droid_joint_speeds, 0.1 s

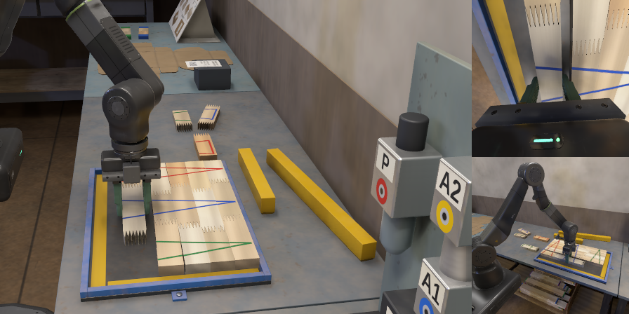R joints 31 48 91 0 41 -121, 442 -308 27, 0 0 -100, 100 1 0, 42. Torso joints 501. Base. Camera 447 -1388 619, 17 90 -41, 98 -17 2

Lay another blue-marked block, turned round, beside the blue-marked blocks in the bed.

[-0.01, 0.00, 0.01, 0.00, 0.00, 0.01, 0.48, 0.000, 0.000, 0.000, 0.00]
